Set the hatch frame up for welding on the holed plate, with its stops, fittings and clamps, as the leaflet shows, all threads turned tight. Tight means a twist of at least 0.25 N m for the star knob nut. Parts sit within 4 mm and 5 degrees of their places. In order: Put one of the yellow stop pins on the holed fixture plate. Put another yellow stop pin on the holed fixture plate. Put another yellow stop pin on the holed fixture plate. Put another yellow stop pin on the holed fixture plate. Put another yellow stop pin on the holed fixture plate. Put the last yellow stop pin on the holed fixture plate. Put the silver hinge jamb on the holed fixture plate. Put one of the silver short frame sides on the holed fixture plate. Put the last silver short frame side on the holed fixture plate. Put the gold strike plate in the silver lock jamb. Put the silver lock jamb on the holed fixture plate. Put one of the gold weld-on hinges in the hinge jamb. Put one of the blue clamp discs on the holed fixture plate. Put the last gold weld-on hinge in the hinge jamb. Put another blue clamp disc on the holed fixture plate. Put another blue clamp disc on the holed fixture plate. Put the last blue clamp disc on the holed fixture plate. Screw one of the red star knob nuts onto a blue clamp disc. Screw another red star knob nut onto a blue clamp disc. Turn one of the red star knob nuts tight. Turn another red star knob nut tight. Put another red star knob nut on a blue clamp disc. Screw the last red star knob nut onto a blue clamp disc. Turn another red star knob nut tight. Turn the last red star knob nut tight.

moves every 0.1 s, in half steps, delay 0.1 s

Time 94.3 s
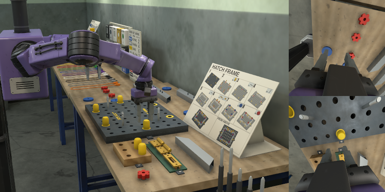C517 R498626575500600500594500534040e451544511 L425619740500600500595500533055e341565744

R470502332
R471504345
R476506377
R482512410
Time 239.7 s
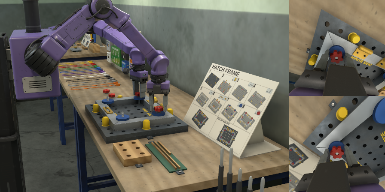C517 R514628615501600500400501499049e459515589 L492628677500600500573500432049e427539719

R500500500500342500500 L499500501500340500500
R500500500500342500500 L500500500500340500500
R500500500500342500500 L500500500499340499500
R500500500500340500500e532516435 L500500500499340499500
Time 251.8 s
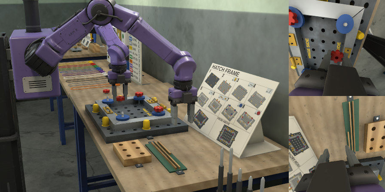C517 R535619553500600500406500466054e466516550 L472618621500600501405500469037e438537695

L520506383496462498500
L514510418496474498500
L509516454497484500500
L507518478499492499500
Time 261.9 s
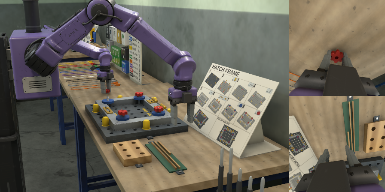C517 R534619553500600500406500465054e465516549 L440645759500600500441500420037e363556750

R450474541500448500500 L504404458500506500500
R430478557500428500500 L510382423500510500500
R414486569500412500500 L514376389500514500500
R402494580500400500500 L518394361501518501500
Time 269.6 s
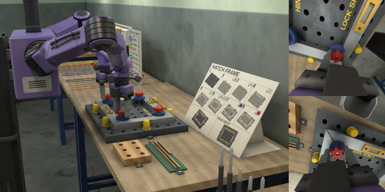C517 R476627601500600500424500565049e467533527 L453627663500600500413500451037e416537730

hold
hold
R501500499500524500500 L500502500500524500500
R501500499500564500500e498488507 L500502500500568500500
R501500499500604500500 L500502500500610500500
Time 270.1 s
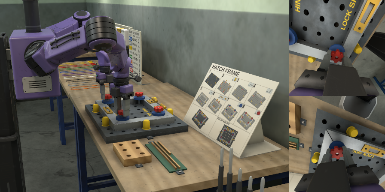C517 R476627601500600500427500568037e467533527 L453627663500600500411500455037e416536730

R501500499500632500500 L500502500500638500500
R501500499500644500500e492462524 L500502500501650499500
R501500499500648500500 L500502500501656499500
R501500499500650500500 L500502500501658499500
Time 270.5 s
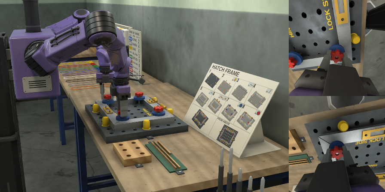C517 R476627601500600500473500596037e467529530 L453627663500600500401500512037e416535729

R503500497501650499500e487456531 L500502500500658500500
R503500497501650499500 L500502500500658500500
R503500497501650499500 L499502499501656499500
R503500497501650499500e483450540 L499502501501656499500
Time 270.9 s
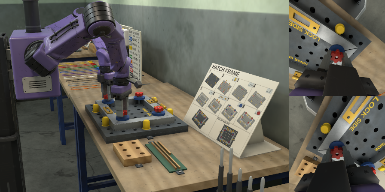C517 R476627601500600500548500588037e465522534 L453627663500600500441500581037e416532728

R503500497501650499500 L499502501501658499500
R502500496501650499500 L499502501501658499500
R502500496501650499500 L499502501501658499500
R502500496501650499500e469450558 L499502501500658500500
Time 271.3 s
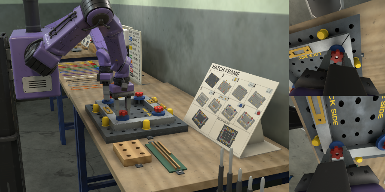C517 R476627601500600500596500529037e462515541 L453627663500600500519500598037e416530726

R502500496500650500500 L499502501500658500500
R499500496500650500500 L499502501501658499500
R499500496500650500500 L499502501501656499500
R499500496500650500500e460460572 L499502501501656499500
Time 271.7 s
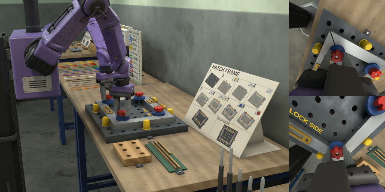C517 R476627601500600500584500445037e457505554 L453627663500600500590500544037e416529725

R499500496500650500500 L500502503500658500500
R499500496500650500500 L500502503500658500500
R497500497500650500500 L500502503501658499500
R497500497500650500500e462480565 L500502503501658499500
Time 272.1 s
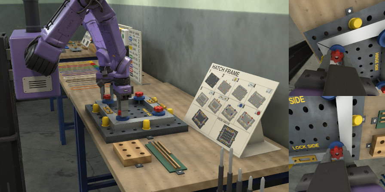C517 R476627601500600500522500402037e451501565 L453627663500600500593500464037e416528724

R497500497500650500500 L500502503501658499500
R499500499500652500500 L501502501501658499500
R499500499500652500500 L501502501501658499500
R499500499500650500500 L501502501500656500500
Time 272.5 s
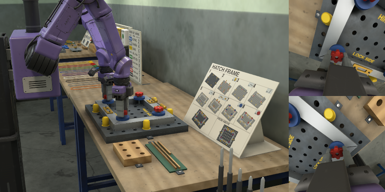C517 R476627601500600500456500410037e447499572 L453627663500600500547500412037e416527724

R499500499500650500500 L501502501500656500500
R499500499500626500500e476498542 L501502501500632500500
R499500499500584500500 L501502501501590499500
hold
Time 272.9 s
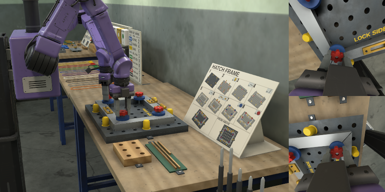C517 R476627601500600500406500467037e442498581 L453627663500600500469500405037e416526723

R500500500
hold
hold
hold
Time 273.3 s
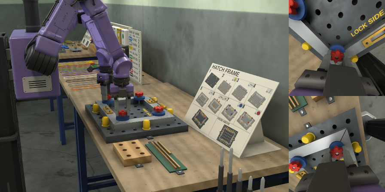C517 R476627601500600500401500485037e441498582 L453627663500600500450500413037e417526723

R500500500500500500512 L500502500500500500512
hold
hold
hold
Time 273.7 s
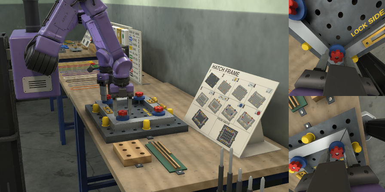C517 R476627601500600500401500485049e441498582 L453627663500600500450500414049e417526723

R500500500501476499500 L500498500500474500500
R500500500500432500500 L500500500500430500500
R500500500500388500500 L500500500500386500500e499498499
R500500500500358500500 L501500499500358500500
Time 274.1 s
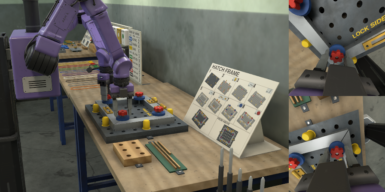C517 R476627601500600500405500468049e442498581 L453627663500600500466500406049e417526723

R500500500500346500500 L501500499500346500500
R499500499500342500500 L500500500500342500500
R500500500500342500500e538512435 L500500500500342500500
R500500500500342500500 L500500500499342499500
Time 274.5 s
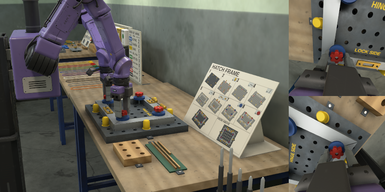C517 R476627601500600500466500406049e447499570 L453627663500600500552500414049e417527723

R501500501500342500500e543522425 L500500500499340499500
R501500499499342499500 L500500500500340500500
R501500499499342499500 L500500500500340500500
R501500499499342499500e541538421 L500500500500340500500
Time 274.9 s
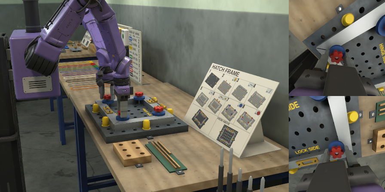C517 R476627601500600500546500411049e453503559 L453627663500600500598500481049e416528724

R500500500500342500500 L500500500500340500500
R501500501500342500500 L500500500500340500500
R501500501500342500500e537552422 L500500500500340500500
R501500501499342499500 L500500500500340500500
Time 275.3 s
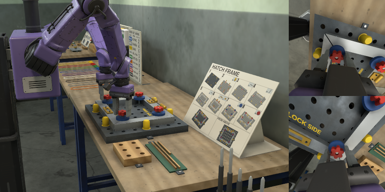C517 R476627601500600500594500465049e458508550 L453627663500600500586500551049e417529725

R500500500499342499500 L500500500500340500500
R501500499499342499500e525556439 L500500500500342500500
R500500500500342500500 L500500500500342500500
R501500499500342500500 L500500500500340500500
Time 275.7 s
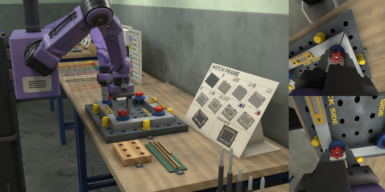C517 R476627601500600500589500546049e463516540 L453627663500600500520500598049e417531726

R501500499500364500500 L499498499500340500500
R500500500500408500500 L497500500500340500500
R500500500500450500500e505520485 L499500501500340500500
L499500501500340500500
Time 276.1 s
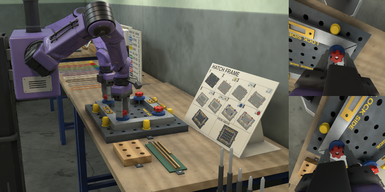C517 R476627601500600500542500591049e465523534 L453627663500600500441500581049e416533728

L500500500500352500500
L500500500500372500500
L500500500500404500500
L500500500500442500500
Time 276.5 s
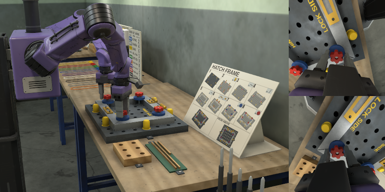C517 R476627601500600500537500593049e465524533 L453627663500600500402500518049e416535729

hold
hold
hold
hold
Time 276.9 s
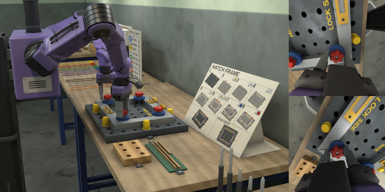C517 R476627601500600500537500593049e465524533 L453627663500600500400500500049e416536729

R500498500500500500479 L500500500500500500479
hold
hold
R499500499
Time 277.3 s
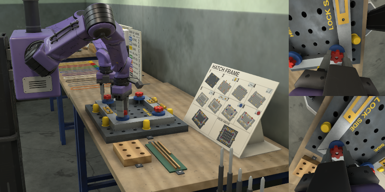C517 R476627601500600500537500593037e465524533 L453627663500600500400500500037e416536729

R499500499500522500500 L500500500500524500500
R499500499500564500500 L500500500500566500500e502486493
R499500499500604500500 L500500500501610499500
R499500499500632500500e487456536 L500500500501638499500
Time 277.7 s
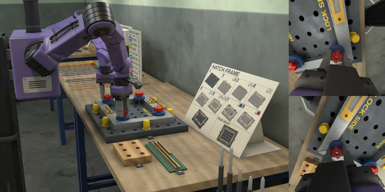C517 R476627601500600500557500582037e465522535 L453627663500600500403500524037e416535729

R499500499500642500500 L500500500500650500500
R499500499500646500500 L500500500500652500500
R500500500500648500500e477450551 L500500500500654500500
R500500500500648500500 L500500500501654499500
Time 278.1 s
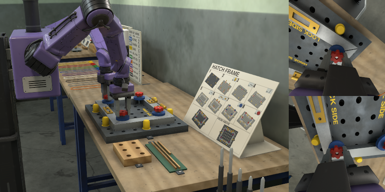C517 R476627601500600500598500521037e462514542 L453627663500600500448500586037e417532727

R500500500500648500500 L500500500501656499500
R500500500500648500500e468452565 L500500500500656500500
R500500500501648499500 L499500501500656500500
R500500500501648499500 L499500501500656500500
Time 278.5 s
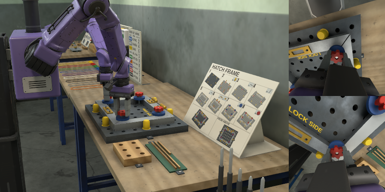C517 R476627601500600500589500455037e459509549 L453627663500600500517500599037e417531726

R501500499501648499500 L499500501501656499500
R501500499501648499500e465468568 L499500501501656499500
R501500499501648499500 L499500501501654499500
R501500499501648499500 L499500501500654500500
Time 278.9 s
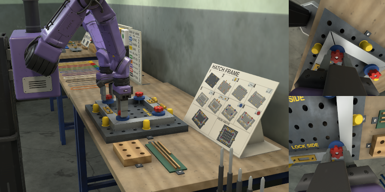C517 R476627601500600500523500403037e452501562 L453627663500600500588500547037e417529725

R501500499501648499500 L499500501500654500500
R503500497500648500500 L499500501501656499500
R503500497501648499500 L499500501501656499500
R503500497500648500500 L499500501501656499500
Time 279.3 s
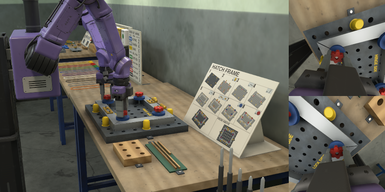C517 R476627601500600500457500410037e448499570 L453628663500600500598500478037e417528724

R502500496500648500500e468494554 L500500503500656500500
R502500496500648500500 L500500503500656500500
R502500496499648499500 L501500501500656500500
R502500496499648499500 L501500501500654500500
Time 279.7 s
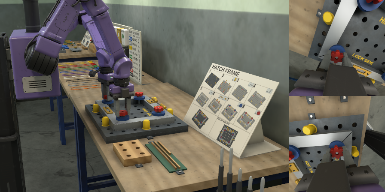C517 R476627602500600501406500466037e443498579 L453628663500600500551500414037e417527724

R500500494499646499500e467504550 L501500501501654499500
R500500494500646500500 L500500500501654499500
R499500496500624500500 L500500500501632499500
R499500496500584500500 L500500500500588500500
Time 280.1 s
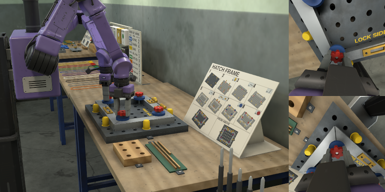C517 R476627602500600501413500549037e437499588 L453628663500600500465500406037e417526723

L500500500500546500500
hold
hold
hold
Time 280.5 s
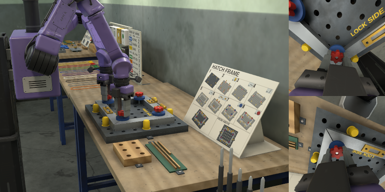C517 R476627602501600501424500564037e436499590 L453628663500600500447500415037e417526723

hold
R500500500500500500500
hold
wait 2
R500500500500500500500
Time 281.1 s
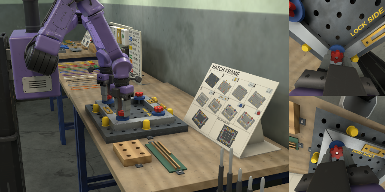C517 R476627602501600500424500565037e436499590 L453628663500600500447500415037e417526723

hold
hold
hold
R500500500500498500512 L500500500500500500512
hold
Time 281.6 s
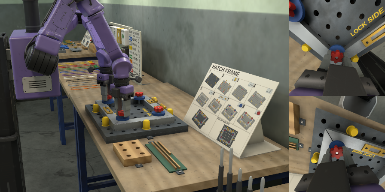C517 R476627601501600500425500566048e436499590 L453628663500600500447500415037e417526723

hold
hold
R497500500500486500500 L500500500500490500500
R497500497499446501500 L500500500500450500500
R497500497499400501500 L500500500500404500500
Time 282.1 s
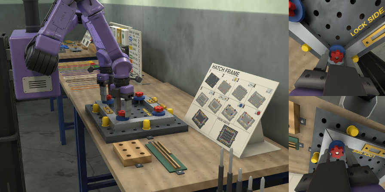C517 R476627602501600500424500565049e436499590 L453628663500600500447500415049e417526723

R499500496499366501500 L500498500500368500500
R499500499500348500500 L500498500500350500500
R500500500500344500500 L500498500500344500500
R500500500500342500500e536500439 L500500500500342500500
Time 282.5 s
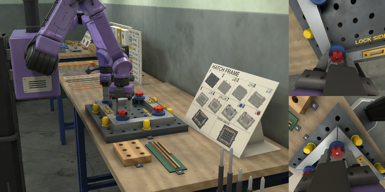C517 R476627601500600500401500513049e439498585 L453628663500600500501500400049e417527724

R500500500500342500500 L500500500500340500500
R500500500500342500500 L500500500500340500500
R501500499500342500500 L500500500500340500500
R500500500500342500500 L500500500500340500500
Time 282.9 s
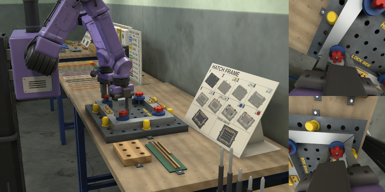C517 R476627601500600500424500435049e445499576 L453628663500600500574500433049e417528725

R500498500500342500500e538514432 L500500500500340497500
R500500500500342500500 L500500500500340497500
R501500501500340500500e543526422 L500500500500340500500
R503500500500342497500 L500500500500340500500e501508504
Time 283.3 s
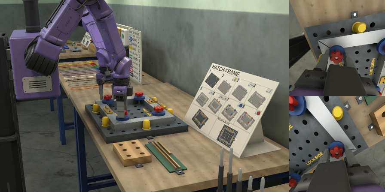C517 R476627601500600500497500400049e450500566 L453627663501600500599499510049e416530726

R503500500500342497500 L500500500500340500500
R501500499500342497500e540542419 L500500500500340500500
R500500500500342500500 L500500500499340499500
R500500500500342500500 L500500500499340499500
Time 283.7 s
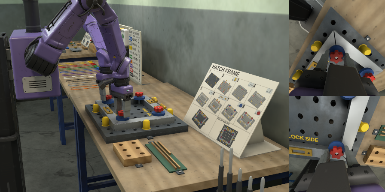C517 R476627601500600500579500438049e458507551 L453628663500600500550500586049e417532727

R501500499499342499500e534556428 L500500500499340499500
R501500499499342499500 L500500500500342500500
R500500500499342499500 L499500499500342500500
R500500500499342499500e522558444 L499500499500342500500
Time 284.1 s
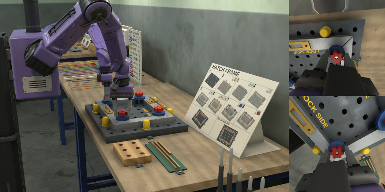C517 R476627601500600500599500517049e463515541 L453628663501600500470500595049e416534728

R501500501500342500500 L500500500500340500500
R501500501500346500500 L500500500500344500500
R501498499500364500500 L500500500500362500500e500512506
R500498500499388499500 L500500500500388500500
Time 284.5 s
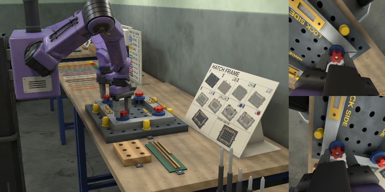C517 R476627601500600500555500584049e465523534 L453628663500600500410500543049e416537730

R500500500500428500500 L500500500500428500500
R500500500500460500500
R500500500
hold
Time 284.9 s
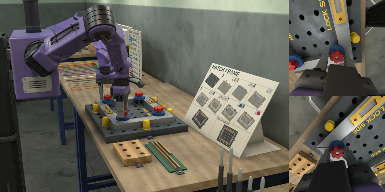C517 R476627601500600500518500598049e466526532 L453628663500600500400500505049e416538730

L500500500500498500500
R500500500500500500479 L500500500500500500479
hold
hold
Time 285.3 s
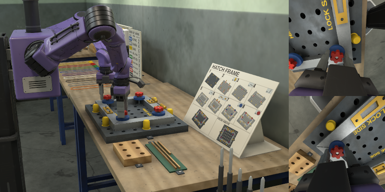C517 R476627601500600500517500599037e466526532 L453628663500600500400500504037e416538730

hold
R500500497500510500500e500502500 L500500500500508500500
R500500497500548500500e497490506 L500500500500544500500
R500500497500592500500 L500500500500586500500
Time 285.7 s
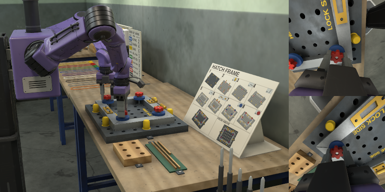C517 R476627601500600500519499598037e466526532 L453628663500600500400500505037e416538730

R499500499500626500500e490462531 L500500500500620500500
R499500499500644500500 L500500500500636500500
R500500500500650500500 L500500500500640500500
R500500500500652500500e481450547 L500500500500642500500
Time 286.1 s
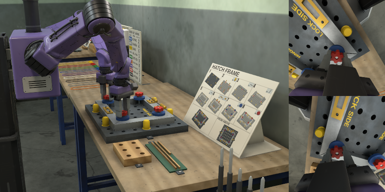C517 R476627601500600500572500570037e465521535 L453628663500600500420500560037e416536729

R500500500500652500500 L500500500500642500500
R500500500500650500500 L500500500500642500500
R500500500500650500500e472450561 L500500500500644500500
R500500500500650500500 L500500500500644500500
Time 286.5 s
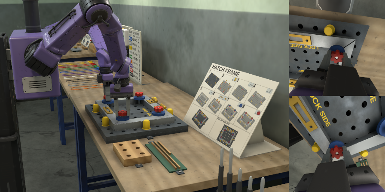C517 R476627601500600500600500498037e462514543 L453628663500600500481500598037e416534728

R501500499500652500500 L500500500500644500500
R501500499500652500500 L499500501500644500500
R501500499500652500500e465460571 L499500501501644501500
R501500499500650500500 L499500501503644500500
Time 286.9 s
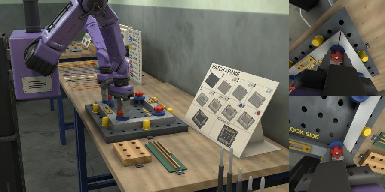C517 R476627601500600500561500421037e455504556 L453628663500600500561500579037e417532727

R501500499500650500500 L499500501503642500500
R501500499500650500500 L499500501501642499500
R501500499501650499500 L500500503501642499500
R501500499501652499500e465484562 L500500503501644499500
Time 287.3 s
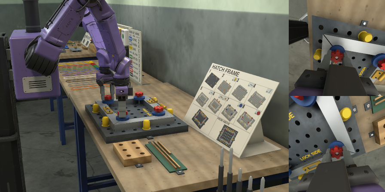C517 R476628601500600500487500401037e450500567 L453628663500600499599500517037e417530726

R501500499501652499500 L500500503501644499500
R501500499501650499500 L500500503501644499500
R501500499500650500500 L500500503501644499500
R500500497500650500500 L501500501501642499500
